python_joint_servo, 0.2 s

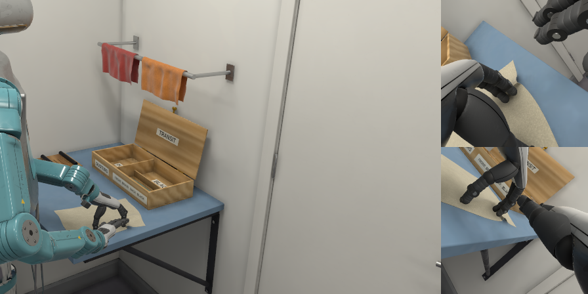R joints -4 46 -45 101 -18 -3 46, 330 -158 819, 31 28 -91, 67 62 42, 30, tips 56 104 75, 26 143 97, 4 154 102. L joints 8 -4 -48 86 -31 -71 59, 373 -14 814, 1 0 -100, -100 -10 -1, 83, tips 15 3 124, 21 -96 125, 4 -95 125. Torso joints 425. Base. Camera -52 -1382 1675, 49 80 -36, 87 -49 9
right.servo_j([-0.070, 0.804, -0.792, 1.767, -0.309, -0.044, 0.800])
right.gripper.move(0.030)
right.move_thumb(0.056, 0.104, 0.075)
right.move_index(0.026, 0.143, 0.097)
right.move_middle(0.004, 0.154, 0.102)
left.servo_j([0.132, -0.065, -0.846, 1.499, -0.533, -1.233, 1.037])
left.gripper.move(0.083)
left.move_thumb(0.015, 0.003, 0.124)
left.move_index(0.021, -0.096, 0.125)
left.move_middle(0.004, -0.095, 0.125)
torso.move(0.425)
base.move(0.000, 0.000, 0.000)

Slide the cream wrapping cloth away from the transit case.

right.servo_j([-0.069, 0.806, -0.793, 1.768, -0.307, -0.044, 0.801])
right.move_thumb(0.055, 0.104, 0.075)
right.move_middle(0.004, 0.153, 0.103)
left.servo_j([0.155, -0.075, -0.868, 1.463, -0.536, -1.261, 1.100])
left.gripper.move(0.084)
left.move_thumb(0.015, 0.002, 0.124)
left.move_index(0.021, -0.095, 0.125)
left.move_middle(0.004, -0.097, 0.126)
base.move(0.000, 0.000, -0.001)
